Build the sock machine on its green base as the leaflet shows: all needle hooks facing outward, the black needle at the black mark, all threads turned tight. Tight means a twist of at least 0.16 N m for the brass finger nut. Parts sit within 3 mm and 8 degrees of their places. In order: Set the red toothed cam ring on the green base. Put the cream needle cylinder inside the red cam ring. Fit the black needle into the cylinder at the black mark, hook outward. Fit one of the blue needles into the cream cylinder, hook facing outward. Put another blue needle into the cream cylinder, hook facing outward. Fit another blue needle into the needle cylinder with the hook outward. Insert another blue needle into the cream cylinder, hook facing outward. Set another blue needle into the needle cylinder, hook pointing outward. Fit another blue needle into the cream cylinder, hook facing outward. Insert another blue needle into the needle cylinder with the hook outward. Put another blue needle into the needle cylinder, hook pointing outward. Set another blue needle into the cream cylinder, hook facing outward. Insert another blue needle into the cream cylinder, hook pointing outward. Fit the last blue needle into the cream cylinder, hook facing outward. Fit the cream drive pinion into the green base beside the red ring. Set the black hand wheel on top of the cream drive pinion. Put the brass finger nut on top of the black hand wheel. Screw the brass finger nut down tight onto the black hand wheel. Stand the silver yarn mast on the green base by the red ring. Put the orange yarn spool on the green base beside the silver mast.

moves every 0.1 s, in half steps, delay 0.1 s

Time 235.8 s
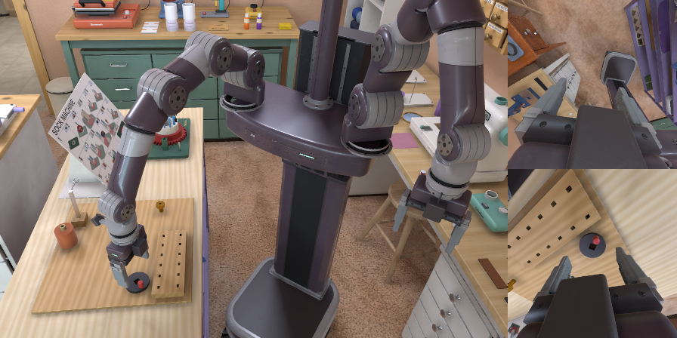C540 R427717405500600501471501404085e451606442 L587654382499600500414499552094e579543426

hold
R501500502
hold
hold
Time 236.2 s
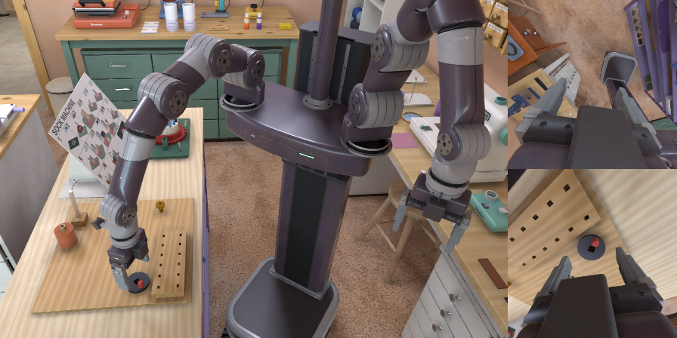C540 R427719405500600500472500404085e451609441 L587654382499600500414499551094e579543426

hold
hold
hold
R498500505
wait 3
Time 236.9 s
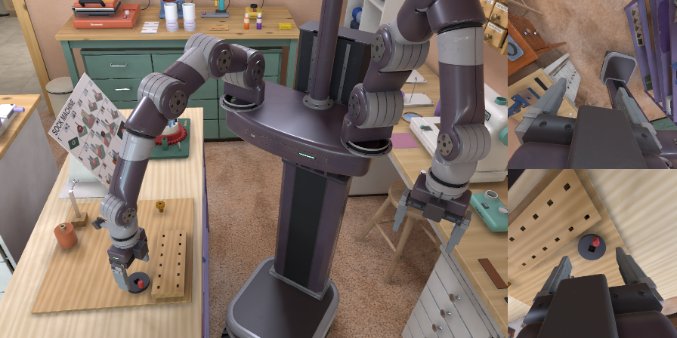C540 R427720405500600500472500404085e451609442 L587654382499600500414499551094e579543426

R500510504
R500526504499502498500
R500538504
R501542502498502501500
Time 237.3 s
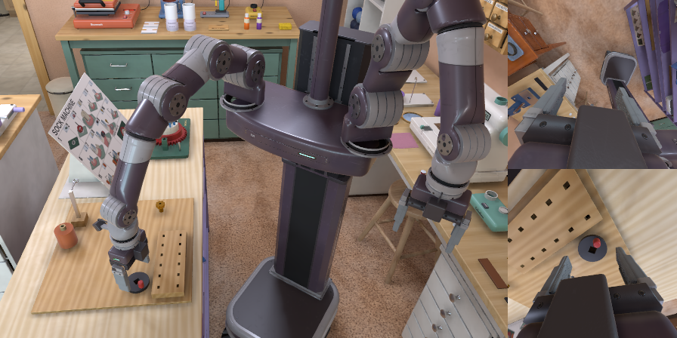C540 R427722405500600500471500404085e450611442 L587654382499600500414499551094e579543426

R501534502
R501522502
hold
R501502502500500500460
